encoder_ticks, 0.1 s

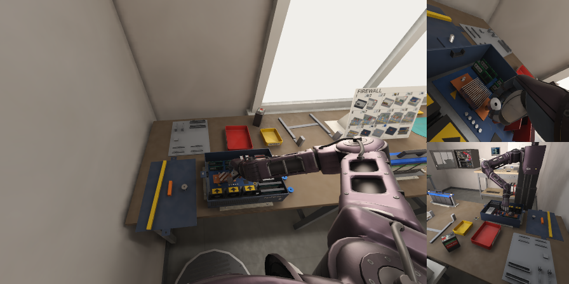R joints 72 55 -115 115 17 -53 92, 445 -184 60, -1 0 -100, 100 7 -1, 17, tips 11 24 104, 21 54 106, 5 54 105, -8 34 52, -17 33 47. Torso joints 762. Base. Head -12 48. Camera 127 -20 662, 66 -14 -74, -21 -98 0
2867,2675,739,3362,2239,1444,3090,17,11,24,104,21,54,106,5,54,105,-8,34,52,-17,33,47,762,0,0,2048,1911,2593

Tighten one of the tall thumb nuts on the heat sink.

2818,2603,805,3369,2284,1176,3328,3,15,40,99,18,44,103,5,48,103,-8,34,50,-17,33,45,761,0,0,2048,1911,2594
